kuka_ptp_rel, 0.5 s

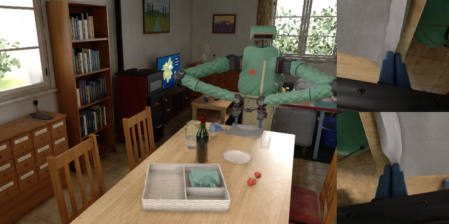R joints 81 41 -111 132 71 -75 2, 464 -91 43, -10 -1 -100, 99 5 -10, 3. L joints 83 41 -114 133 71 -73 8, 455 94 43, -10 0 -100, -99 -4 10, 2. Torso joints 701. Base. Camera 2655 320 811, -87 -40 -30, -42 91 0

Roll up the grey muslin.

R: PTP_REL {A1 -1.50, A2 -1.25, A3 2.35, A4 -9.40, A5 21.61, A6 -2.45, A7 -12.58}
R: GRIP(0.0)
L: PTP_REL {A1 -1.35, A2 -0.39, A3 2.12, A4 -9.19, A5 22.53, A6 -0.67, A7 -15.02}
L: GRIP(0.0)
